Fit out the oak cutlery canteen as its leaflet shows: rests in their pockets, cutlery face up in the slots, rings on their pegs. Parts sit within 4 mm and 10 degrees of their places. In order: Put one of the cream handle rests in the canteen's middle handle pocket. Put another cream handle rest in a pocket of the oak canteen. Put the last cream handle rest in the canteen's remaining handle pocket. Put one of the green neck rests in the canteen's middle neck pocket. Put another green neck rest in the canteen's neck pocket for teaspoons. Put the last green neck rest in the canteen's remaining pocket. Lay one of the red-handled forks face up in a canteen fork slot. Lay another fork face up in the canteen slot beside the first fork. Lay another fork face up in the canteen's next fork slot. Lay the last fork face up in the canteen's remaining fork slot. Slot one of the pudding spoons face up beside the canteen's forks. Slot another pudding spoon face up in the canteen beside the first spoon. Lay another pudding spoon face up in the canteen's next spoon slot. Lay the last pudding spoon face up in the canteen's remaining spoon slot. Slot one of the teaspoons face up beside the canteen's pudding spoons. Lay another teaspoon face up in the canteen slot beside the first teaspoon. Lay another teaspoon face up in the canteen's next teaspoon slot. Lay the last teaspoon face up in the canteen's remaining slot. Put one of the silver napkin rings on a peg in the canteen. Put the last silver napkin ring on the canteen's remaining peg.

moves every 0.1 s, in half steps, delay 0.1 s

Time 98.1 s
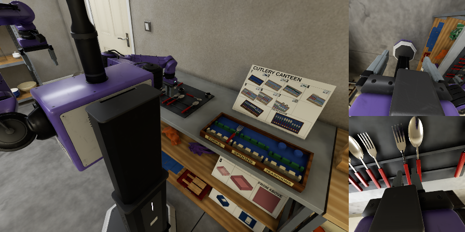C537 R497643501500600500576500435025e421576468 L348578448500600500567500574094e365520366

hold
hold
R500510498
R500522498
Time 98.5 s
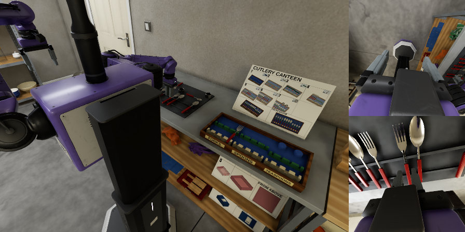C537 R497643501500600500576500435025e421576468 L348578448500600500567500574094e365520366

R500536498
R500542500
R500538500
R500528500e500520500
